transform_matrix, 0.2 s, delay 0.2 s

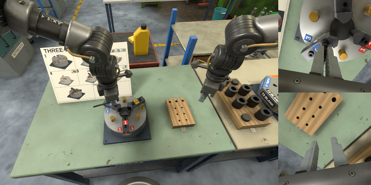R 479 -280 171, 0 0 -100, 86 -51 0, 26. L 468 112 148, 1 0 -100, -96 -29 -1, 6. Base. Camera 126 0 648, 62 0 -78, -1 -100 0
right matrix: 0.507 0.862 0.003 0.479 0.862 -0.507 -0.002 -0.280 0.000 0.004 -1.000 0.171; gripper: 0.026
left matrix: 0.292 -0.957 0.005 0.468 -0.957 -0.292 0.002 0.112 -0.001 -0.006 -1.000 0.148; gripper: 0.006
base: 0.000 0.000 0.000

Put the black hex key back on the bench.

right matrix: 0.650 0.756 -0.076 0.477 0.760 -0.647 0.069 -0.252 0.003 -0.103 -0.995 0.183; gripper: 0.030
left matrix: 0.525 -0.850 0.032 0.468 -0.851 -0.525 0.018 0.107 0.001 -0.037 -0.999 0.165; gripper: 0.000
